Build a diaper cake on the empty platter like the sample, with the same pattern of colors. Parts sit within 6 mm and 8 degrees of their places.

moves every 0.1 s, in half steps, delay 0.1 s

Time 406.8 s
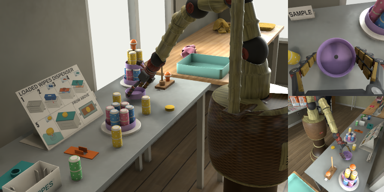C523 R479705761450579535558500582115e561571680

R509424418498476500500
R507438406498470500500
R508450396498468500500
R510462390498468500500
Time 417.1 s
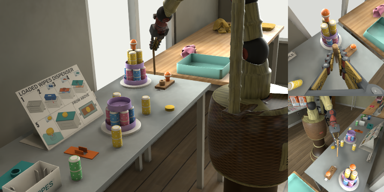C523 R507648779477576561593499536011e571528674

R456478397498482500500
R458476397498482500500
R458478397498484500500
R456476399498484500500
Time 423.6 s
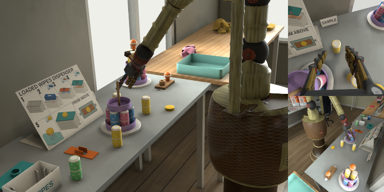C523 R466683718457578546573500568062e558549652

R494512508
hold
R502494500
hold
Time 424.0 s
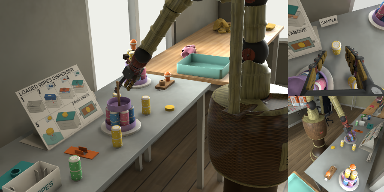C523 R464686720457577546573500568062e556554654

R500502502
R489520513502500500500
R476540527
R470554534
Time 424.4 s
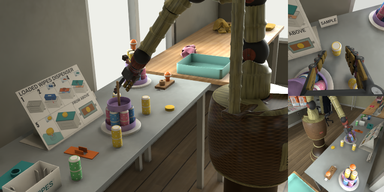C523 R462690723457577547573499568062e552559656

R468554536500500502474
R474544529
R485530519
R493510510
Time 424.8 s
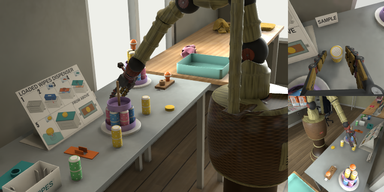C523 R455701729457577547573500568062e546569661

hold
hold
hold
hold
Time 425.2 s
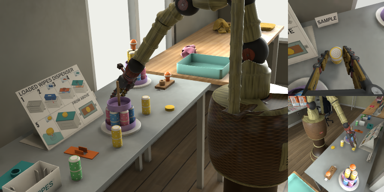C523 R455701730456577547573500568043e546570661

hold
hold
hold
hold
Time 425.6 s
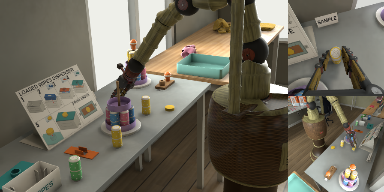C523 R455701730456577547573500568039e546570661

R504472500
R504442500
R502408500500498500500
R504394498500494498500
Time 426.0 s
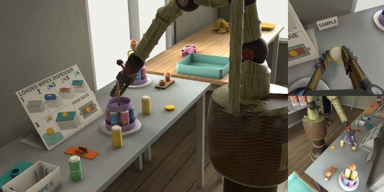C523 R455691730456577547572500569039e548561660

R502386496500484500500
R503388488500474500500
R502392470500468500500
R501396450500466500500
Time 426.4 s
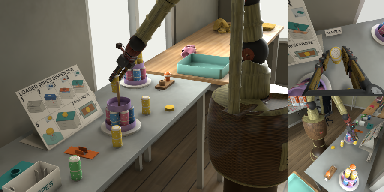C523 R455671728450576541563500578039e552546659

R502408432498464500500
R502418422498464498500
R501426414500464498500
R499434406500462500500
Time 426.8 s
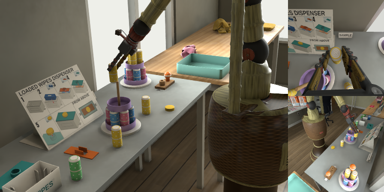C523 R455650711441577526539499592039e561526653

R502438400498462500500
R504440400498464500500
R504452400498464500500
R502466402498466500500
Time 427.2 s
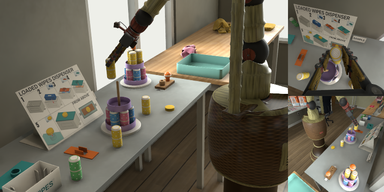C523 R455639690437577509514499599039e569518646

R501490414498470500500
R502518428498472500500
R503552454498472500500
R503576476498472500500
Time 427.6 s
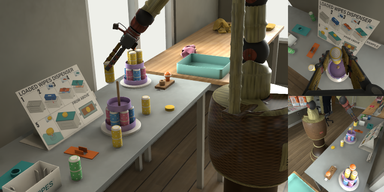C523 R454643675436577496493499600039e569519644

R503582490500478500500
R504572496500488502500
R506554498500494502500
R506536498
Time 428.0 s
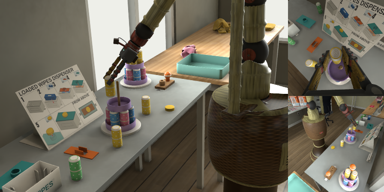C523 R454659674437577489482500598039e562529649

R504516498
hold
hold
hold
R510512507498500500500
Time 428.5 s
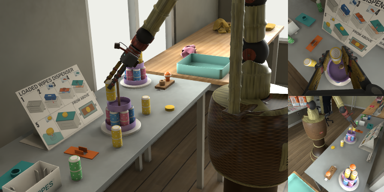C523 R454661674437577489482500598039e561530649

R515528511
R514538509498500500500
R508534504
R506528500
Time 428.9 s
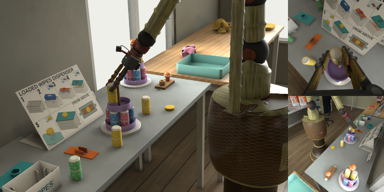C523 R456668676437577487482501598039e559535652

R504520498
hold
hold
hold
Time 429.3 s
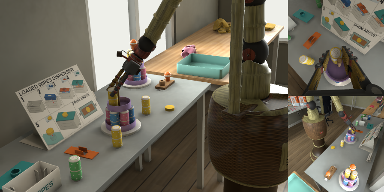C523 R456672676437577488482501598039e558537652

R502498500
R502498500500500500510
hold
hold
hold
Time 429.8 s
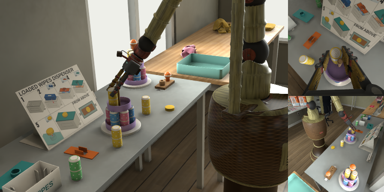C523 R456672676437577488482501598039e558537652

hold
hold
R506492500
R522474503
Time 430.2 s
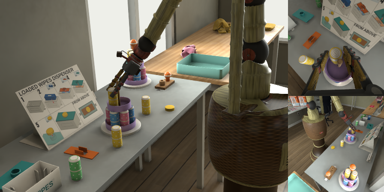C523 R456672676437577488482501598049e558537652

R540452506
R556432509
R562428510
R558436501498498500500
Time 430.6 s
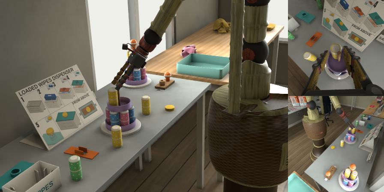C523 R466660678437576488482501598049e569528649

R551456487498494498513
R542488462500492498500
R536514438500492498500
R529538420500492498500
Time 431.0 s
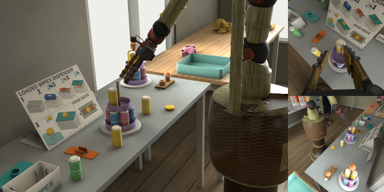C523 R475656670438577485478501597051e576523645

R521548415500492498500
R517558413500492498500
R511560414500492498500
R505562420500492500500
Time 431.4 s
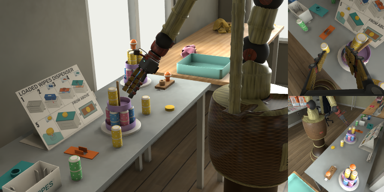C523 R478667655440578483473501596062e576527641

R498562428500492500500
R491558443500494500500
R484550459500496500500
R483538475
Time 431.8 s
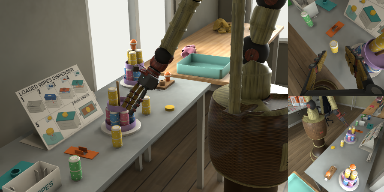C523 R475682640441578480468501595062e570539637

R485526487
R492512496
hold
hold
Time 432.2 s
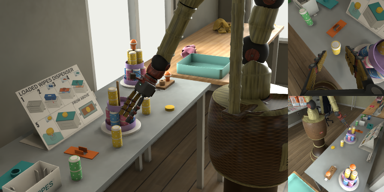C523 R473686638441578480468501595062e567543637

hold
R484518493
R465542486502498500500
R457556481
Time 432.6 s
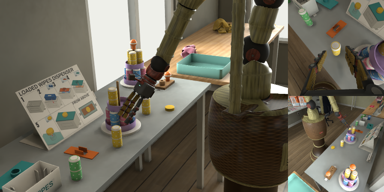C523 R471689637441578480468501595062e565544637

R457552481500500502474
R469542486500500502500
R478530491
R490512495
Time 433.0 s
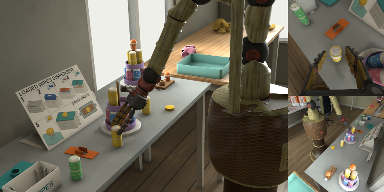C523 R461700634441578480467500594062e555556636

hold
hold
hold
R502498498
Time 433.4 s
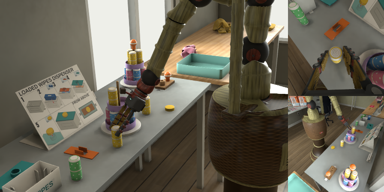C523 R461701633441578480467500594043e555557636

hold
hold
hold
hold
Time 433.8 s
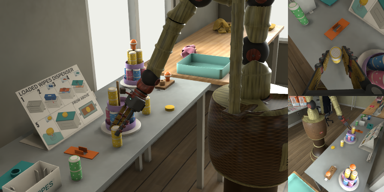C523 R461701633441578480467500594039e555557636

R502472500
R502442500
R500408500
R504392500500496500500
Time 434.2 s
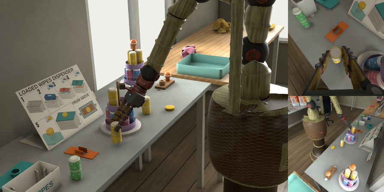C523 R461693633441578480467500595038e557553636

R502382504500490500500
R501386512500486500500
R500390528498482500500
R499396544498480500500
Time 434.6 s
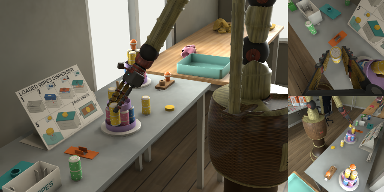C523 R461670635442578476461499592038e562534636

R500404562500480500500
R504412574500480500500
R505420582500480500500
R505426588500480498500
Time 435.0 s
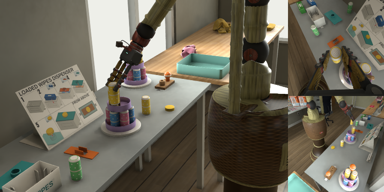C523 R461649651447578467446499584038e567521643

R503430592500480498500
R503430594500480500500
R505436594500480500500
R504442596500482500500
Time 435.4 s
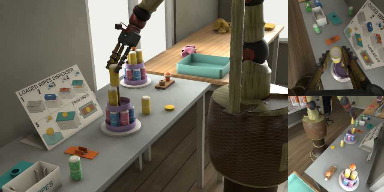C523 R462637668452578460436500577038e567520649

R503460592500484500500
R503484582500484500500
R504522562500486500500
R504556540500486500500
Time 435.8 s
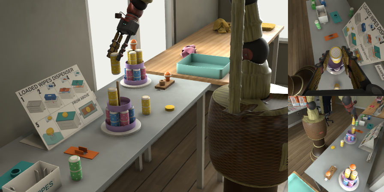C523 R462632688458578454426500568038e562525662

R503582518500484502500
R504594504500484502500
R506590498502490500500
R504574498502494500500
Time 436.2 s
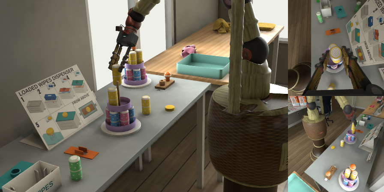C523 R462650690463578450420500560038e555533669

R504556498
R504540500
R504516502
R504502500
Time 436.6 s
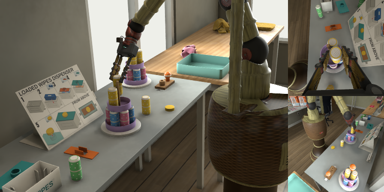C523 R462661690464578449419500558038e550539673

hold
hold
R504512492
R507526486500500502500
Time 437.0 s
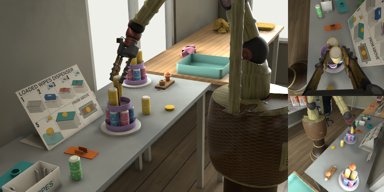C523 R462661690463578450419500559038e550539673

R509536486
R506532494
R504528498
R504518498
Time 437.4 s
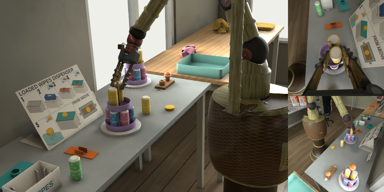C523 R463669688463578449419499558038e548542674

R504508498502500500500
hold
hold
hold
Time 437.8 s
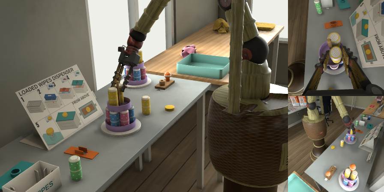C523 R463671687463578450419499558038e547543674

hold
hold
R502498500500500500510
hold
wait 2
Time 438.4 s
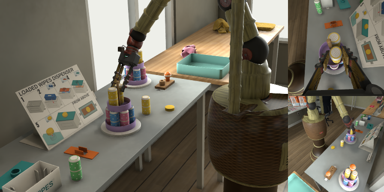C523 R463671688463578450419499558040e547544674

hold
hold
R512482509
R523458523
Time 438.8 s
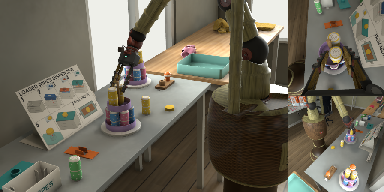C523 R463671688463578450419499558049e547543674

R540446540500502502500
R555450545500506500500
R562468544500516500500
R558484535500528500500
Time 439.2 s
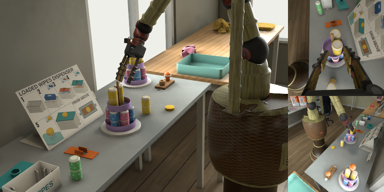C523 R473662697460578452422499563049e557537675

R555500527498536500514
R553508525498540500500
R553514523500540498500
R553518521500540498500
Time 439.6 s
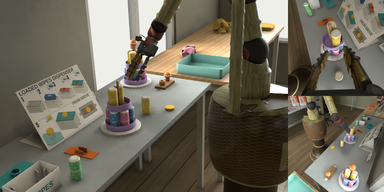C523 R484663703448578465443499582049e566532673

R553522519500538498500
R551524519500540500500
R551526517500540500500
R551528517500540498500
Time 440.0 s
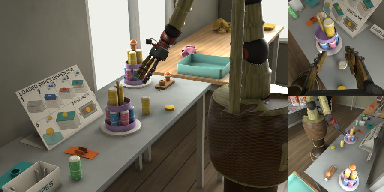C523 R495669707440578481470500595063e573531670

R549528517500538498500
R547530517500538498500
R545536517500538500500
R541542518500536500500
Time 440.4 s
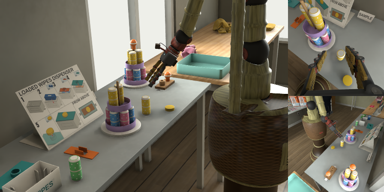C523 R503675710438578496494500600063e577531668

R531542516502526498500
R511538511502512498500
R500524506
R498512502
